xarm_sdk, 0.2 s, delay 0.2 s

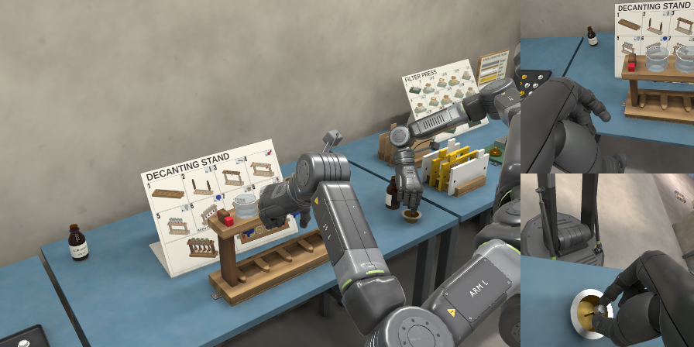R 308 -417 47, 0 0 -100, -50 87 0, 3, tips 15 32 125, 16 57 126, 6 43 74, -10 40 66, -21 39 60. L 439 232 348, 0 -42 -91, -100 0 0, 26, tips 15 -18 124, 15 -75 126, 6 -43 74, -10 -41 66, -22 -39 59. Base. Camera 72 1050 910, 41 -79 -45, -90 -44 -4
right.set_servo_cartesian([308.3, -416.8, 46.8, -179.9, 0.0, -150.2])
right.set_gripper_position(26)
right.move_thumb(15.0, 32.5, 124.7)
right.move_index(16.1, 57.4, 126.2)
right.move_middle(6.5, 43.3, 74.0)
right.move_ring(-9.6, 39.8, 65.5)
right.move_little(-21.4, 38.8, 59.9)
left.set_servo_cartesian([438.8, 231.8, 348.1, -179.8, -25.0, -90.3])
left.set_gripper_position(234)
left.move_thumb(15.3, -17.9, 124.2)
left.move_index(15.2, -75.3, 125.5)
left.move_middle(6.0, -43.4, 73.7)
left.move_ring(-9.7, -40.6, 65.8)
left.move_little(-21.5, -39.4, 59.4)
base.move(0.0, 0.0, 0.0)

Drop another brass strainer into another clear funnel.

right.set_servo_cartesian([308.8, -416.6, 59.5, -179.9, 0.0, -150.2])
right.set_gripper_position(0)
right.move_thumb(16.9, 47.5, 119.5)
right.move_index(18.3, 43.1, 120.0)
right.move_middle(6.5, 43.4, 69.3)
right.move_ring(-9.5, 39.7, 61.1)
right.move_little(-20.1, 39.3, 55.1)
left.set_servo_cartesian([439.1, 231.5, 348.0, -179.8, -25.2, -90.3])
left.set_gripper_position(231)
left.move_thumb(15.2, -18.0, 124.2)
left.move_index(15.8, -75.2, 125.5)
left.move_middle(5.8, -43.7, 73.5)
left.move_ring(-9.7, -40.6, 65.4)
left.move_little(-21.3, -39.5, 59.3)
base.move(0.1, 0.0, 0.0)
